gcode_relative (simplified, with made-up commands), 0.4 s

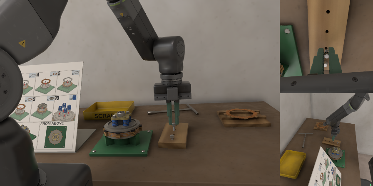R 477 -283 882, 0 0 -100, 5 -100 0, 8. Base. Camera -218 -307 1128, 96 17 -21, 16 -98 -8

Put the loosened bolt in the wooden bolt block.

G91 G1 X-0.5 Y0.7 Z-15.5 A0.0 B0.0 C0.0 S0.5
